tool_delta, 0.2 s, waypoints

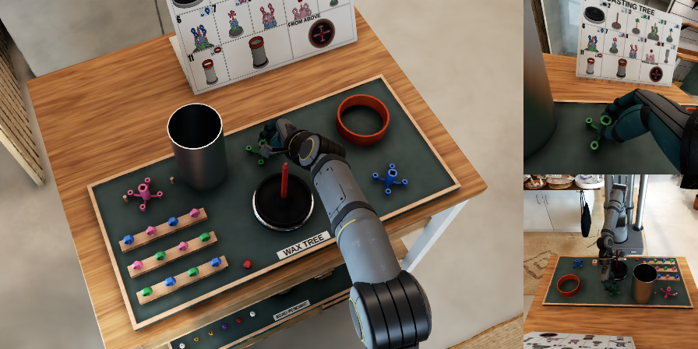R 1 922 564, -52 85 5, 11 1 99, 11, tips 13 27 105, 21 51 106, 5 51 105. Base. Camera 968, 0 88 47, 100 1 0

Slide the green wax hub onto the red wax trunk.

R500500500500500500489t501510497i499494498m500497499 B500500500
